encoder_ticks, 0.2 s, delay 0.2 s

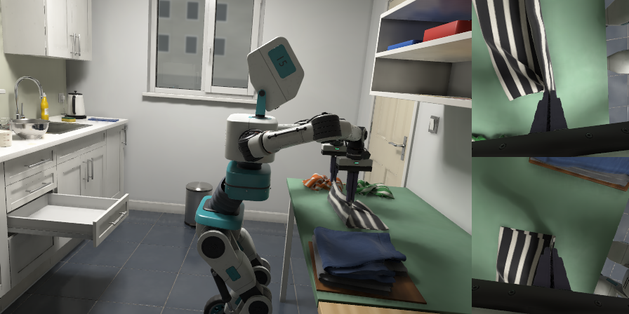R joints 117 38 -112 104 -72 80 -34, 452 -167 919, 3 0 -100, -100 -8 -3, 2. L joints 90 34 -77 104 92 -102 -20, 440 130 919, 2 0 -100, -100 1 -2, 2. Torso joints 284. Base. Camera 61 -1625 1353, -5 98 -20, 100 7 7
3378,2478,775,3230,1230,2958,1665,2,3069,2438,1170,3235,3091,890,1817,2,284,0,0,2048

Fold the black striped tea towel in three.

3334,2407,770,3058,1274,2988,1572,1,3074,2388,1146,3066,3102,888,1710,1,285,0,0,2048
